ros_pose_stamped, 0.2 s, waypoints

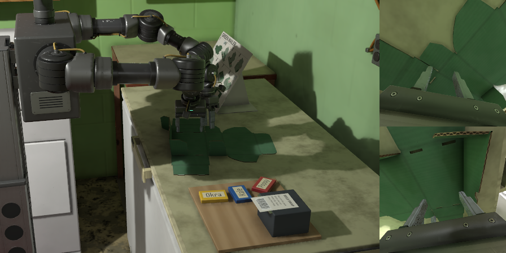R 549 12 69, 7 29 -95, -97 22 -1, 78. L 652 102 37, 3 -16 -99, 21 -96 16, 50. Base. Camera 43 -1754 870, 25 88 -40, 96 -27 1
right_pose: {position: {x: 0.5493, y: 0.0120, z: 0.0686}, orientation: {x: -0.617, y: 0.772, z: 0.093, w: 0.122}}
right_gripper: {position: 0.0776}
left_pose: {position: {x: 0.6520, y: 0.1019, z: 0.0369}, orientation: {x: 0.991, y: 0.107, z: 0.005, w: 0.082}}
left_gripper: {position: 0.0503}
base: {forward: 0.0000, left: 0.0000, turn_left: 0.000}

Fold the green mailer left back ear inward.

right_pose: {position: {x: 0.5478, y: 0.0134, z: 0.0250}, orientation: {x: -0.609, y: 0.777, z: 0.099, w: 0.124}}
left_pose: {position: {x: 0.6649, y: 0.1230, z: 0.0322}, orientation: {x: 0.994, y: -0.060, z: 0.062, w: 0.060}}
